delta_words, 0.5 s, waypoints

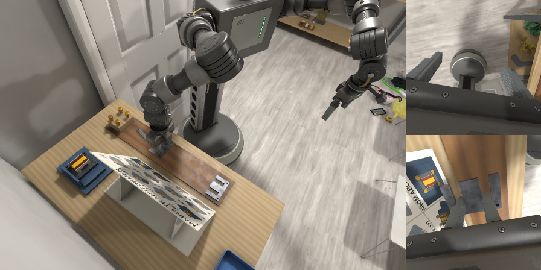R -114 792 487, 0 100 0, 59 0 81, 32. L 559 622 572, 0 100 0, -84 0 -55, 110. Base. Camera 901, 5 82 57, 100 -7 0

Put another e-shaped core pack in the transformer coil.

R left 138 away 49 tipaway 0 close 32 L right 0 B500500500
